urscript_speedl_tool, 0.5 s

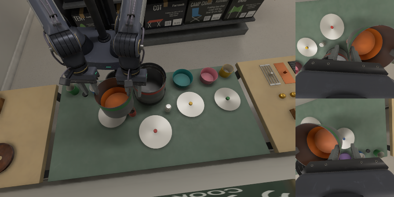R -271 533 270, 0 96 -26, -100 1 5, 38. L -82 533 257, -3 96 -26, -100 -2 7, 38. Base. Camera 831, -4 92 40, 100 4 0

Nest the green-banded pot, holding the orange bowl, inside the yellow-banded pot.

speedl(in_tool([-0.148, -0.159, -0.103, 0.00, 0.00, 0.00]), a=5) # right
rq_move(171) # right
speedl(in_tool([-0.152, -0.158, -0.104, 0.00, 0.00, 0.00]), a=5) # left
rq_move(173) # left
set_base([0.000, 0.000, 0.000])
